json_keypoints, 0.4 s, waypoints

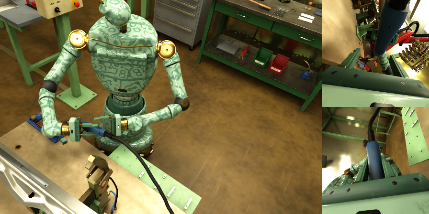R 549 -76 857, -12 99 -1, 39 3 -92, 35. L 505 -79 826, 32 -95 6, -42 -8 90, 80. Base. Camera 1319 173 1824, -71 5 -70, -4 99 11
{"right": {"points": [562.5, -195.2, 859.1, 537.8, -76.9, 882.8, 559.4, -75.1, 832.1]}, "left": {"points": [467.0, 34.5, 818.5, 484.1, -83.1, 871.3, 526.1, -75.0, 781.0]}, "base": [0.0, 0.0, 0.000]}

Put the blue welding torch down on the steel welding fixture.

{"right": {"points": [525.1, -176.5, 894.0, 501.5, -59.1, 880.8, 514.0, -60.2, 864.6]}, "left": {"points": [435.1, 10.6, 822.6, 437.5, -115.8, 853.1, 498.6, -93.4, 777.3]}, "base": [-0.1, -0.1, 0.000]}
